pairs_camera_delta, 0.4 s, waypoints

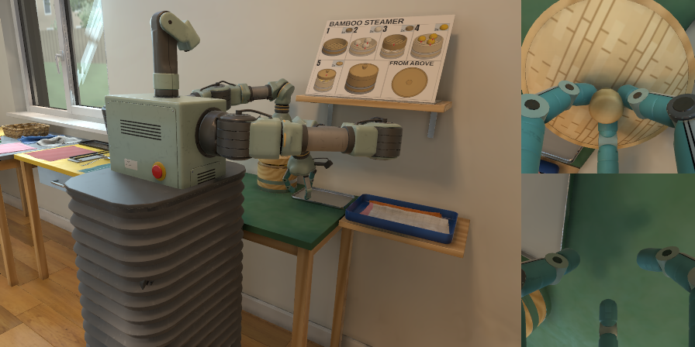R 148 57 1249, 12 80 59, -70 49 -52, 56, tips 0 -36 146, 31 18 146, -31 18 146. L 79 -106 1494, -5 96 28, -45 -27 85, 17, tips 0 17 146, 17 -10 146, -11 -7 145. Base. Camera 484, 3 -96 -28

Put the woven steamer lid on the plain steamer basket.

R: position x=+0 y=+0 z=+0 rotation rx=+0.0 ry=+0.0 rz=-0.1 grip=+1 thumb thumb_x=+0 thumb_y=-1 thumb_z=+0 index index_x=-1 index_y=-1 index_z=+1 middle middle_x=+1 middle_y=+0 middle_z=+1 | L: position x=+0 y=+2 z=+1 rotation rx=+0.0 ry=+0.0 rz=-0.1 grip=-15 thumb thumb_x=+1 thumb_y=-16 thumb_z=-8 index index_x=-17 index_y=+15 index_z=-11 middle middle_x=+13 middle_y=+9 middle_z=-8 | base forward=+0 left=+0 turn_left=+0.0
